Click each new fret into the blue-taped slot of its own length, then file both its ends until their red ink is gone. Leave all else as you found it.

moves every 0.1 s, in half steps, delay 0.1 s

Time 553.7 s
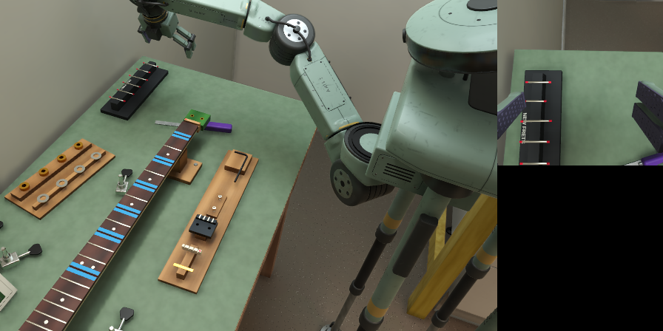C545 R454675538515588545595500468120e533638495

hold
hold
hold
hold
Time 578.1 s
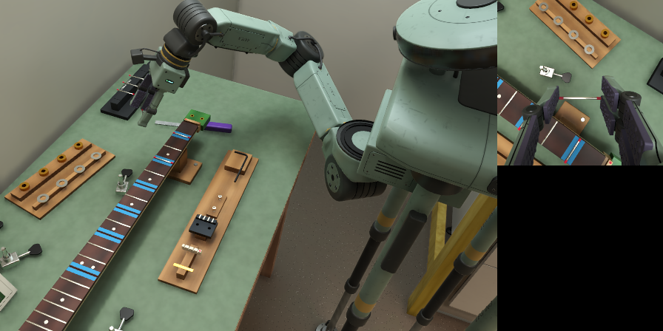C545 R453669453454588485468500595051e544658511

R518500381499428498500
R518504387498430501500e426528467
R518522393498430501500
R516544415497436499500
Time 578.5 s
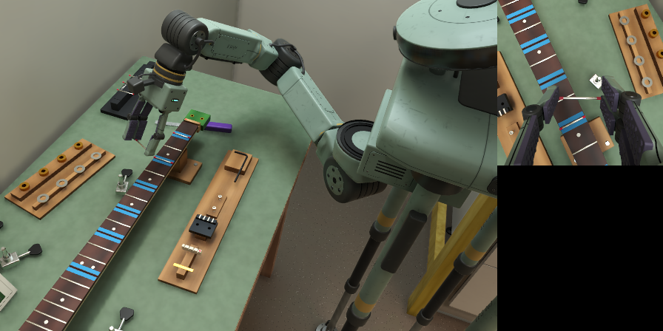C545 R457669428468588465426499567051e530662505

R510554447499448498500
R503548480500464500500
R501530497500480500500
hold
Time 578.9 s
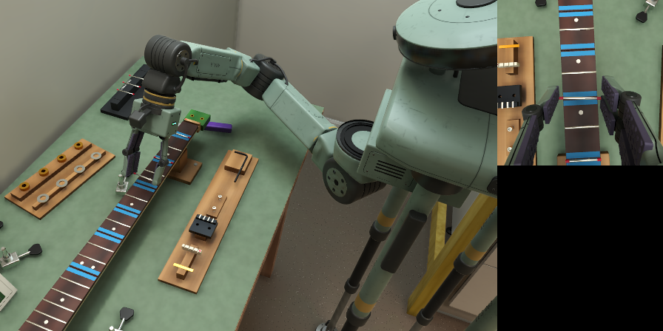C545 R459679416484588455406500534051e521673501

hold
R500500500
hold
R498502501
R499504503
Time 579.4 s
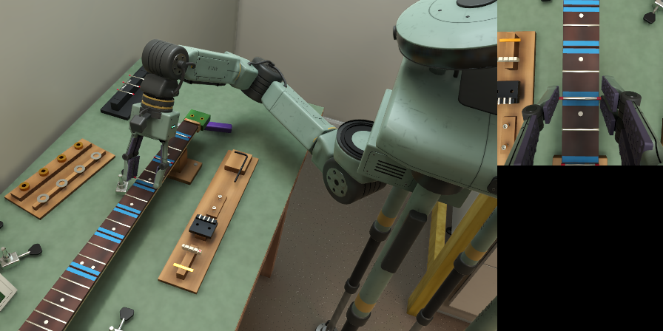C545 R459680416485588455405500533051e521673501

R499510503
R500516500
R500518500
R500514500
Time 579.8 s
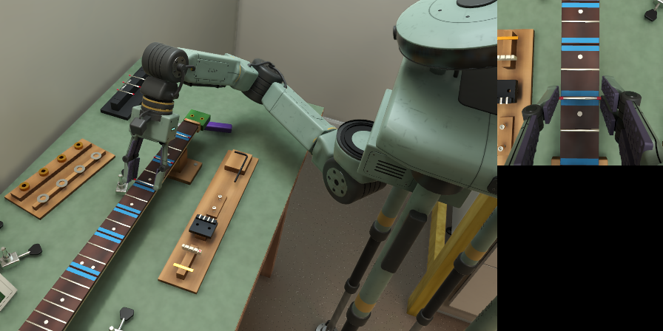C545 R459682417485588455405500533051e521674501

R500508500
hold
hold
R500500500500500500509
hold
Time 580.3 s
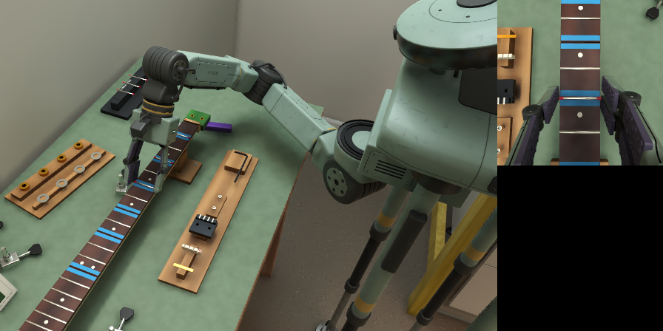C545 R459683417484588455406500533051e521675502

hold
R500500500
R500490500500502500500
R500472500500506500500
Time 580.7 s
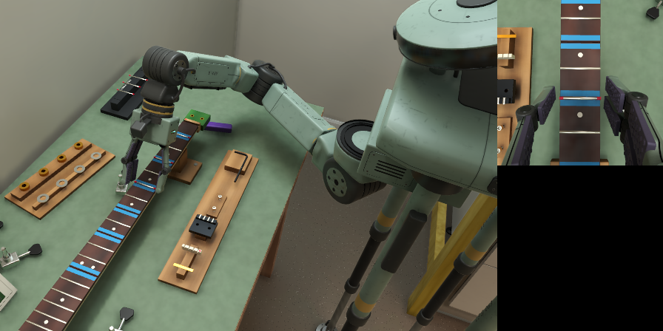C545 R459683417484588455406500533060e521675502

R496452506500522500500
R494442517500544500500
R487448539500560500500
R477472566500568500500
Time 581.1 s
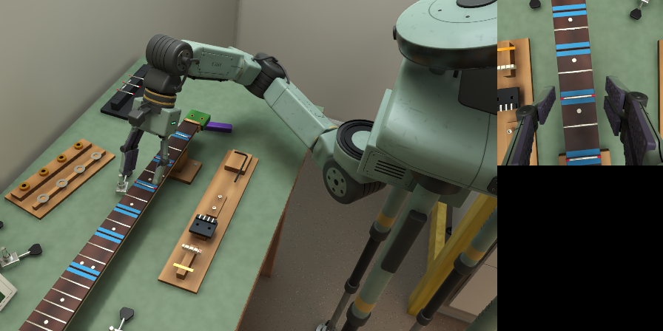C545 R458675418478588458412500547060e523668502

R470492581500570500500e549474524
R468500588500570500500
R470500586500568500500
R470500588501570502500
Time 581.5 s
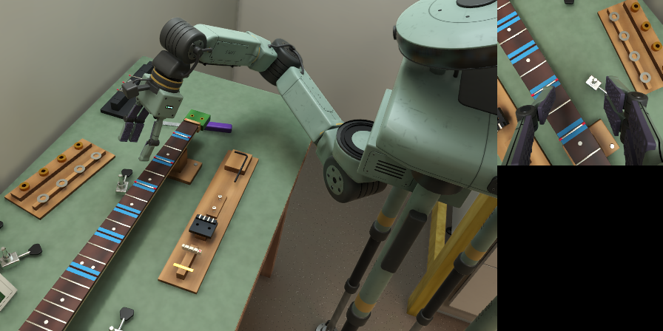C545 R452672436459588476450501587060e535659507

R470500588501570502500
R472500587500570500500
R472500587500570500500
R471500585502570499500
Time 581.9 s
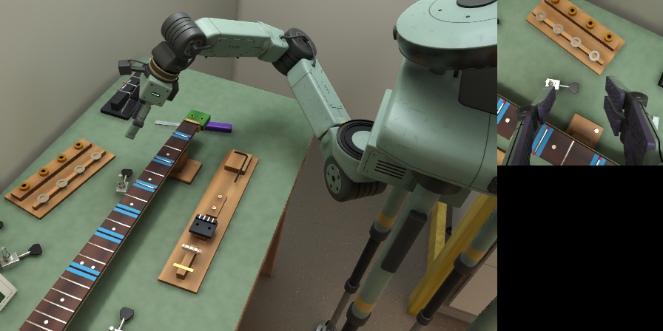C545 R446672454452588498498501600060e540651507

R471500589502572499505
R472502587502570499500e489474483
R473504589501570502500
R473504589501570502500
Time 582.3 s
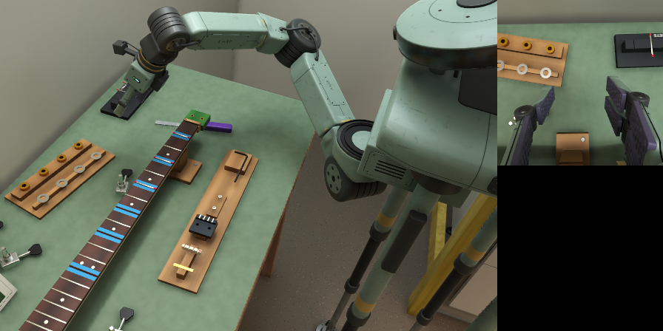C545 R441672470457588519541500591065e540646505

R473504589502568499500
R472508587502568499500
R473516584502570499500
R473524584503572501500
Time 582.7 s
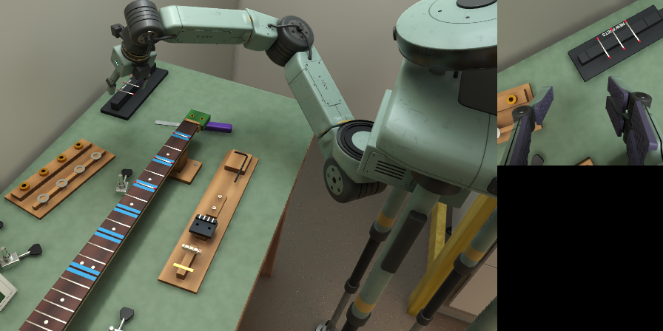C545 R436673488471588537579500561065e534642499

R476532579501568502500
R477542577500568500500
R479550570500570500500
R480558561502568499500
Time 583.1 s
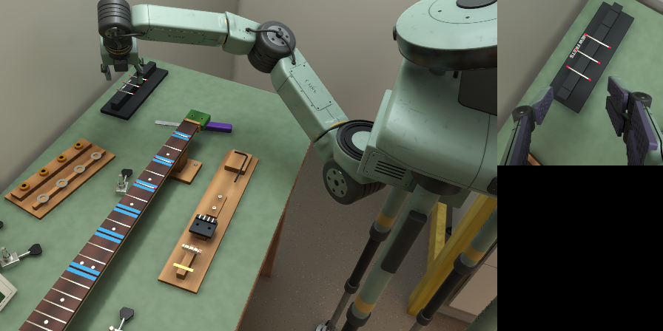C545 R431679505493588546599500516065e522644492

R485558542502556499500
R491552522502544499500
R496536506502528499500
hold
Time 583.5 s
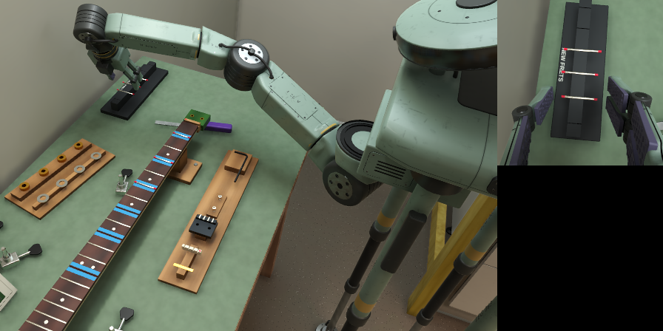C545 R428691515514588545596499471065e507654482

R500504500501502502500
hold
hold
hold
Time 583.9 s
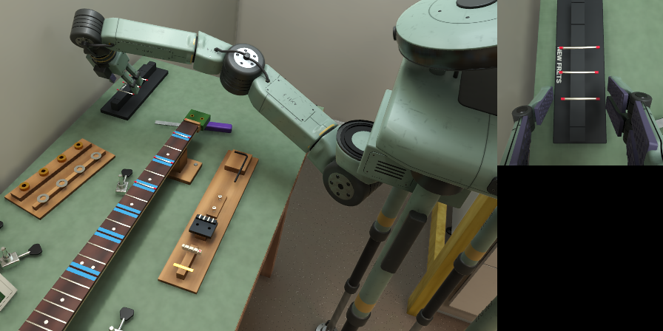C545 R428692515515588545595500468065e507654483

hold
Re502482493
Re504468488
Re503464484
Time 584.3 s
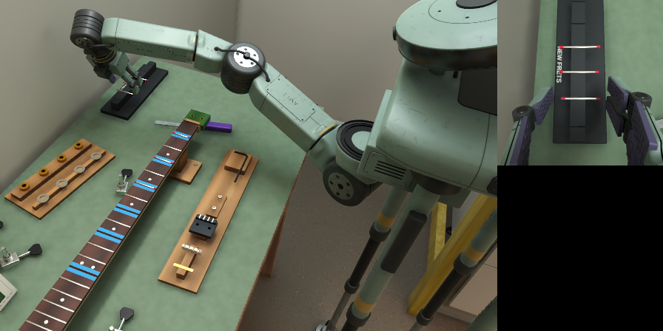C545 R428692515515588545595500469065e508651482

Re502466482
Re501468480
Re500468477
Re497470475
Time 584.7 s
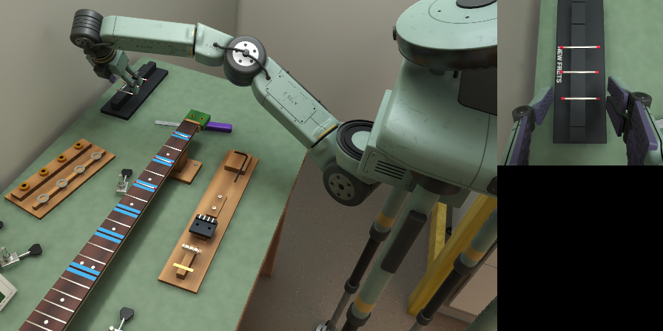C545 R428692515515588545595500469065e508646479

Re497472474
Re496476476
Re497478474
hold
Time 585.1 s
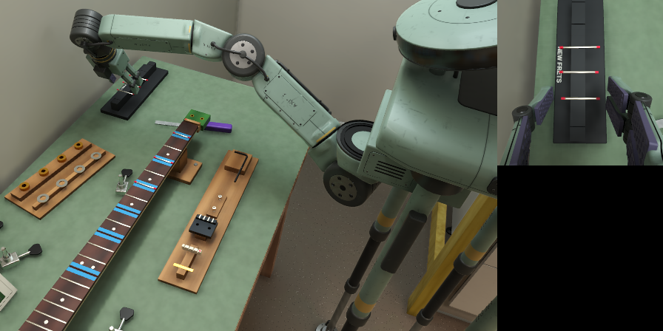C545 R428692515515588545595500469065e508639472

hold
hold
R500502500
R502510499
R502520499
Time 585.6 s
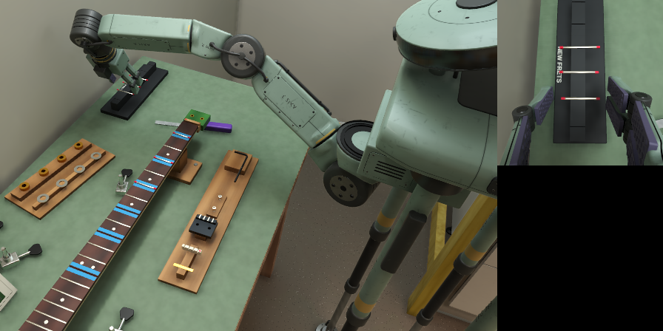C545 R428692515515588545595500469065e508638471

R501524502
R499520503e500512513
R500514500e502512516
R500508500500500500487e500510513
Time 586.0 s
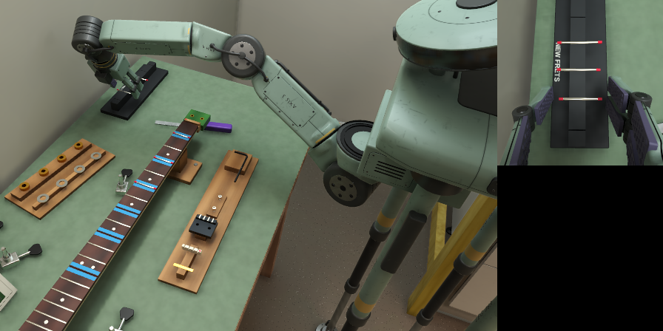C545 R428697515515588545595500469065e508639473

hold
hold
hold
hold
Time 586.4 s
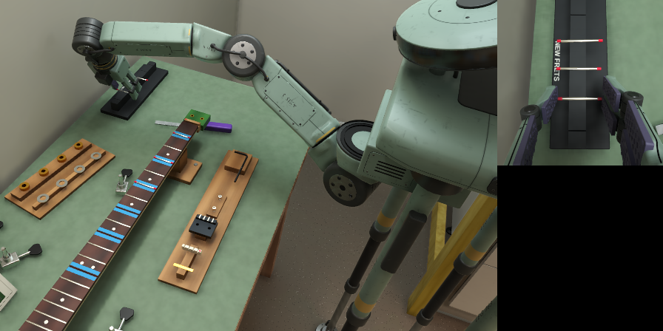C545 R428697515515588545595500469054e508641475

hold
R500498500
R500482500500496500500
R501460497500488500500e515488512
R503436486500468500500e538472529
R505424473500448500500e559464544
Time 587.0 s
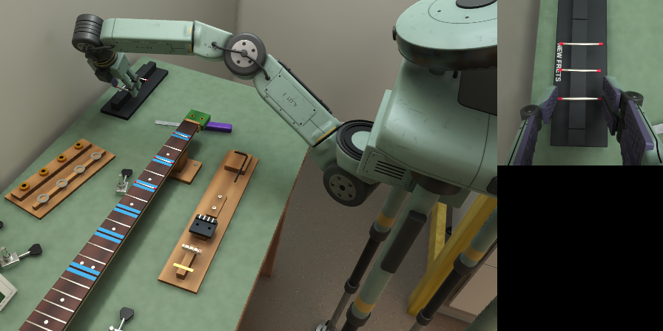C545 R428694515513588546596500472054e509639475

R509422448500436500500e572466552
R513428425500432500500e573478554
R516438411500430500500e564492551
R519448406499430498500e550512550
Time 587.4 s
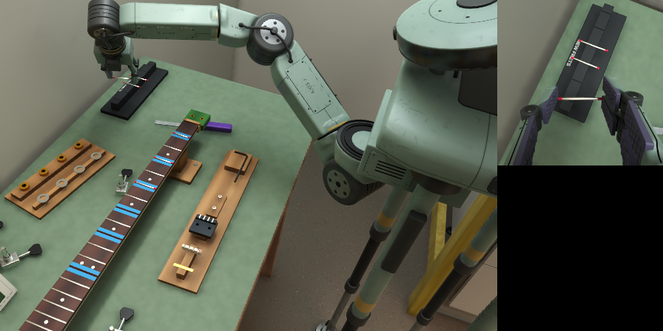C545 R430676503490588547598500519054e526633488

R520462399497430499500e536534553
R520478397497432499500e518552549
R520490392499430498500e509554542
R520500391499430498500e507542530
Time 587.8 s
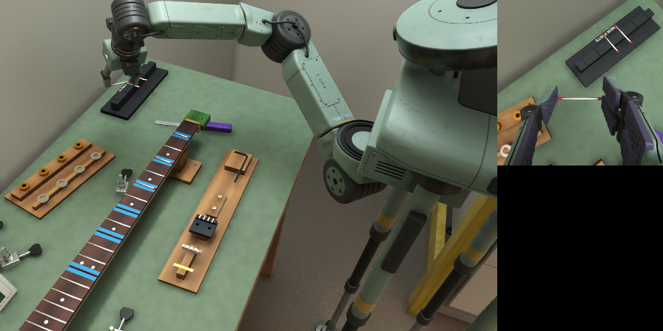C545 R434669484471587539580500559054e532638495

R521504388497430499500
R521506390497430497500
R523504389497428497500
R522504392499428498500
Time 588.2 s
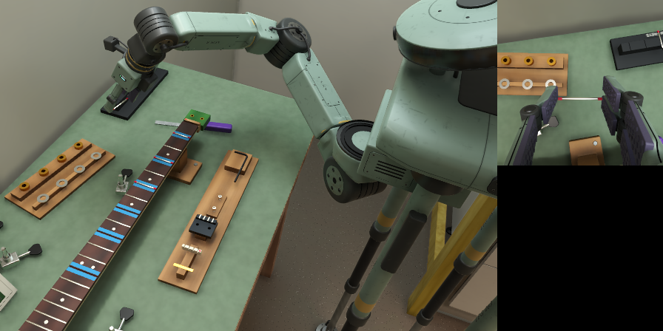C545 R438668462456587521542500591054e533645500

R522506392499428498500
R522506392497430499500
R522504392497428497500
R522502396499430498500
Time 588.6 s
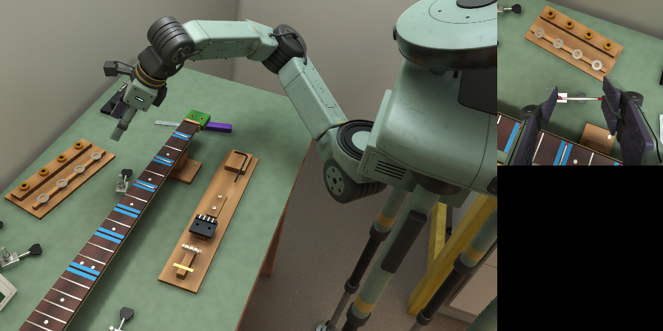C545 R443668438452587494487499599054e529651501

R523502394499428498500e450536480
R524502396497430499500e451530476
R524502396497430499500e453520470
R524504397500428500500
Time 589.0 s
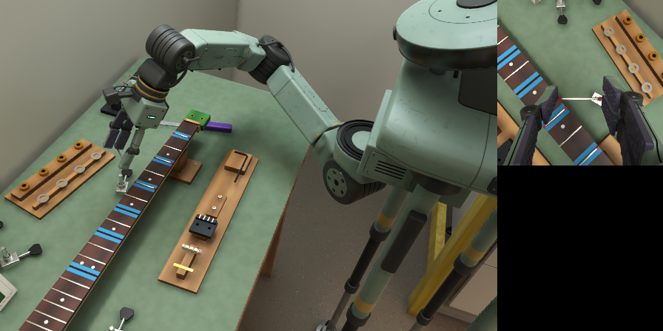C545 R448669419460588475446500584054e522656498

R521524413500432500500
R518546432499436498500
R511556460497448499500
R505548483498462501500
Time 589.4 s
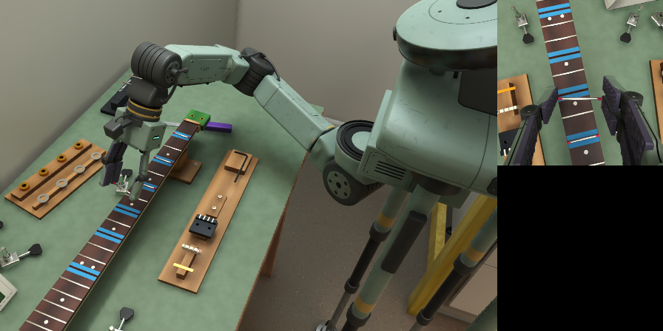C545 R452673401477588459413500549054e512662491

R501528497500480500500
hold
R500500500500500500500
hold
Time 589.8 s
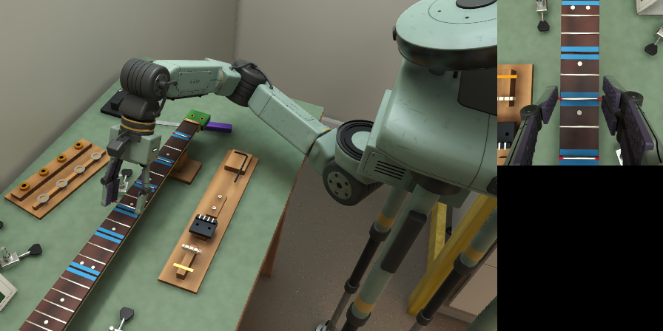C545 R453680398485588455405500533054e510668490

hold
Re514476510
Re526448514
Re532432512
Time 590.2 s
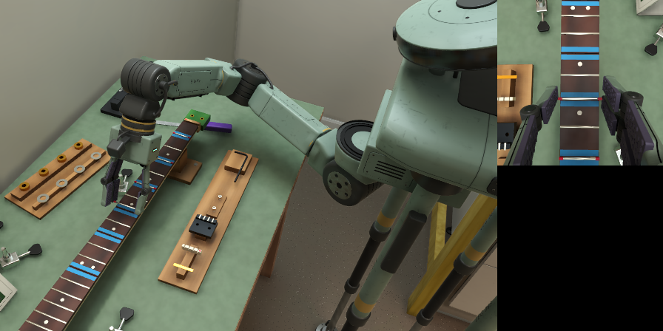C545 R453680398484588455406500533054e510667491

Re533434509
Re531436504
R499500503e526450501
Re515474501
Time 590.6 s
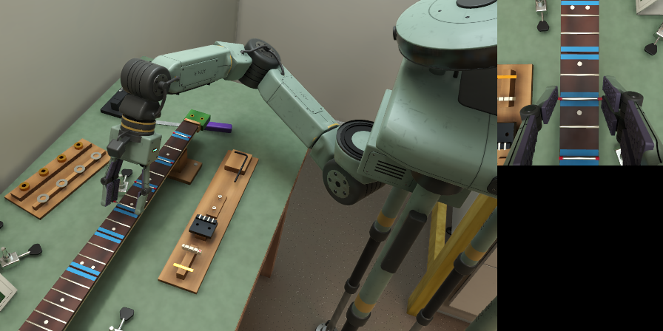C545 R453680398484588455406500533054e517654493

hold
hold
R502502499
R504504499
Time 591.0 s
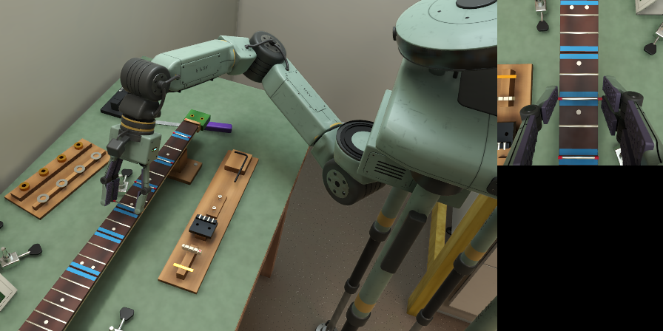C545 R452680399484588455406500533054e519650493

R502510499
R500516500
R500518500
R500514500
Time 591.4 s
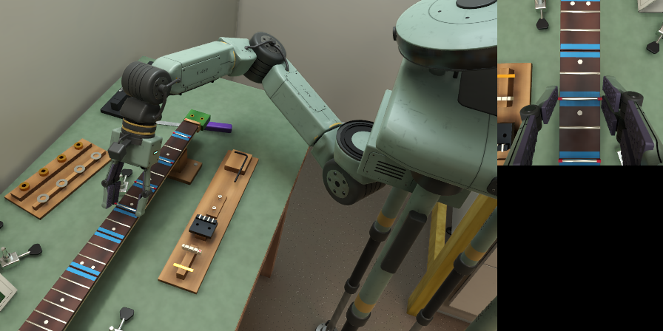C545 R453683399484588455406500533054e519651493

R500508500
hold
hold
R500500500500500500509
hold
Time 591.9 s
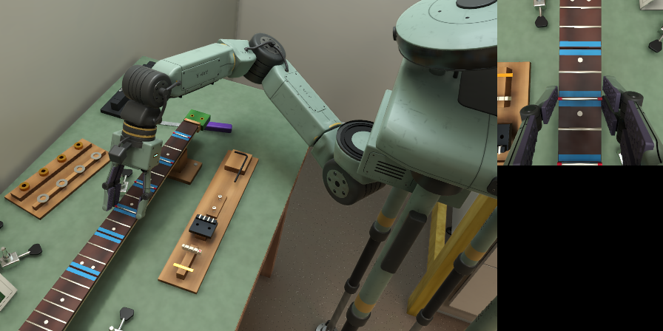C545 R453684399484588455406500533054e519652493

hold
hold
R500498500500502500500
R500480500500506500500
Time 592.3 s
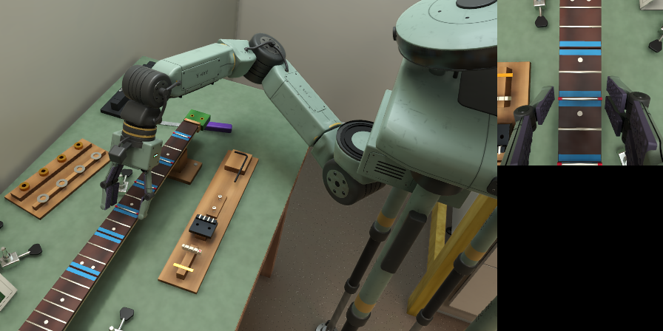C545 R453684399484588455406500533063e519652493

R499460503500512500500
R495444521500532500500e514480503
R491442544500552500500e522488513
R484460574500566500500e537494527
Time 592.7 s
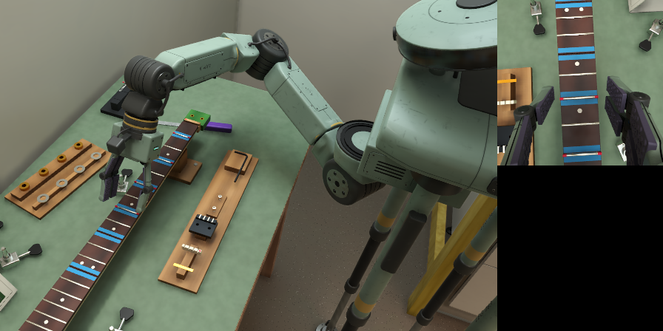C545 R452677400480588457410500543063e520648493

R479486595500570500500e550490531
R477498606500570500500e547504534
R477500611500570500500e547498530
R479500610500570500500e538500522
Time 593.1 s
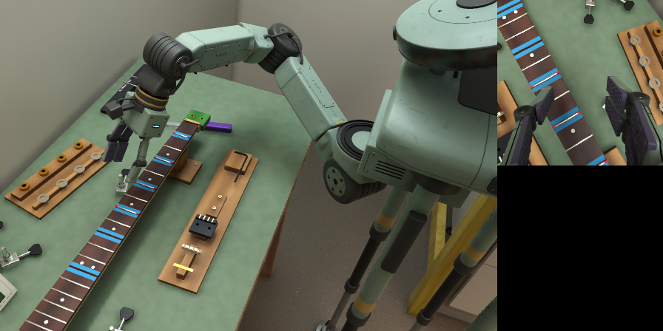C545 R448672421460588473445500583063e531648501

R479500610502572499500e530498517
R480502608502570499500e517508513
R479502610502570499500e512506509
R479502610500570500500e511492502
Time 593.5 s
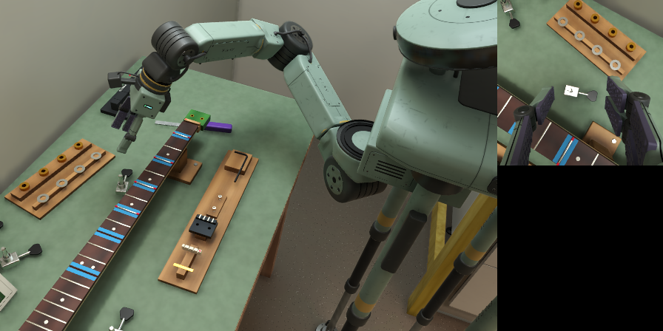C545 R444672440453588493485500599063e535648503

R480500609500570500505e514476497
R481500611502572499500e501488496
R481502611502572499500e485504495
R479504610502570499500e481500490
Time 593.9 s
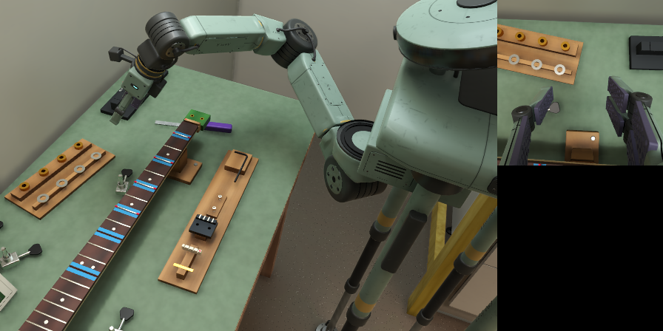C545 R440672466456588519541501591068e536647503

R480504609502568499500
R480502609502570499500
R480504609500570500500
R480512608503570501500
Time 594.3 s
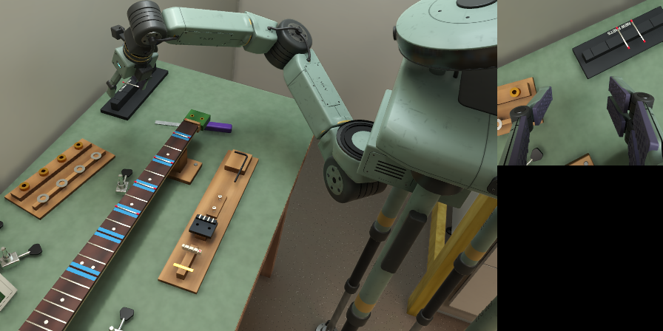C545 R436672489471588537580500560068e532645500

R482520607503570501500
R482534602502570499500
R484546595500568500500
R485560586502568499500
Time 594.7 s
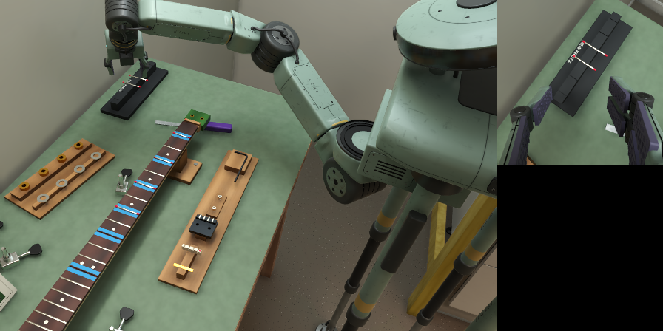C545 R432677511493588546599500515068e522647494

R485564576502564499500
R489562547503550501500
R496550518503536501500
R499530503502520499500
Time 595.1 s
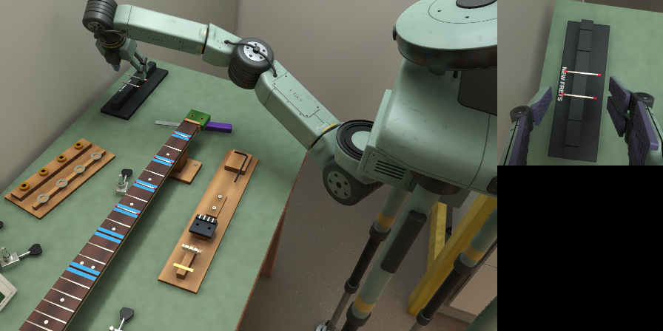C545 R430688524511588546597500477068e511653487

R499512498
R499502498
hold
hold
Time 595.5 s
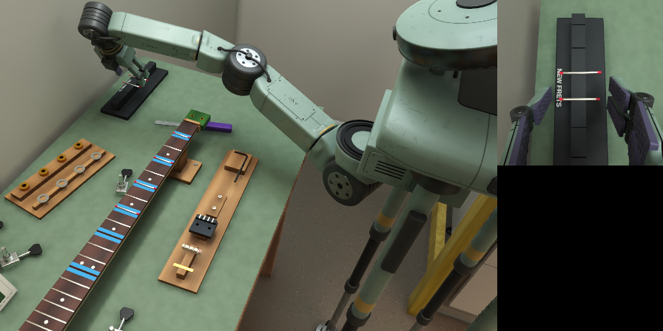C545 R430692524516588545595500468068e509656485

R498500501e502484495
Re505472490
Re505464485
Re505470485
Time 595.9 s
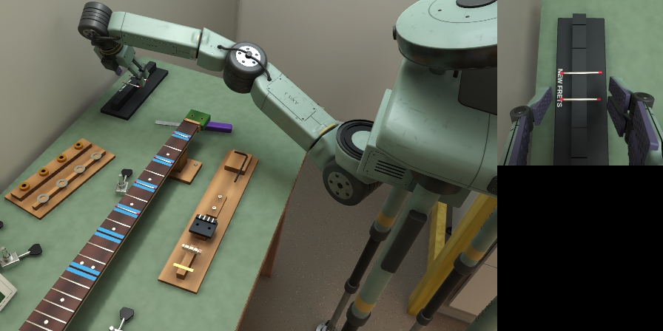C545 R430692524516588545595500468068e509653484

Re503470484
Re501470480
Re501470478
Re499476479
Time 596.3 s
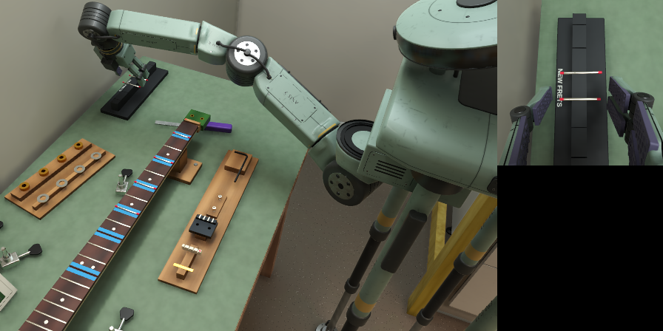C545 R430692524515588545595500468068e509646481

Re499478479
Re499480479
hold
hold
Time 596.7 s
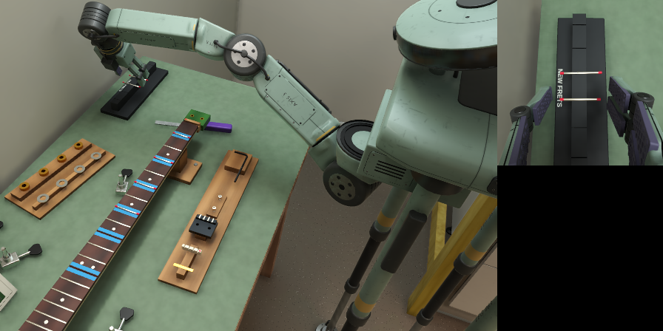C545 R430692524515588545595500468068e509642477

hold
R500512500
R499520498
R499524498
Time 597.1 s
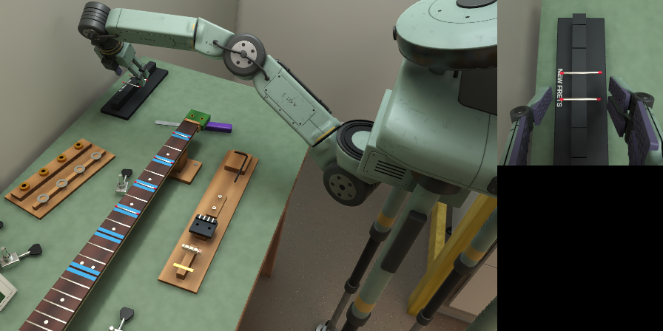C545 R430693524515588545595500468068e509641476

R500518500e505510513
R500512500e506512515
R501508502501500502487e505508513
Re504502505
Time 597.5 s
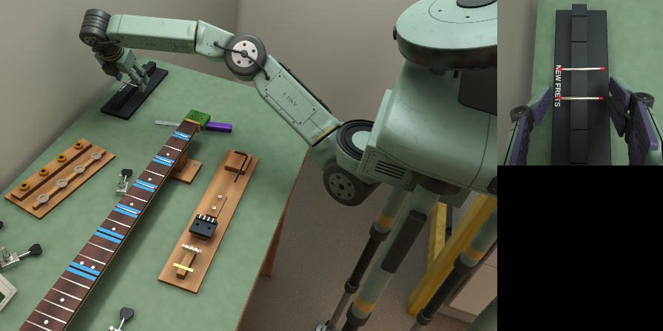C545 R430697524515588545595500468068e509643479

hold
hold
hold
hold
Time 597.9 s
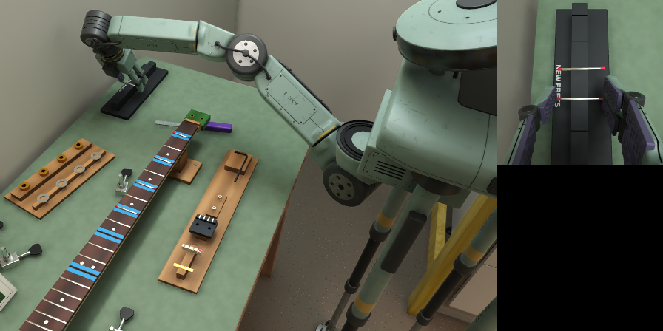C545 R430697524515588546595501468057e510643479

R500498500
R500482500500496500500
R501460497499488498500e512490509
R503434484497470499500e535476526
R502420465498452501500e559464538
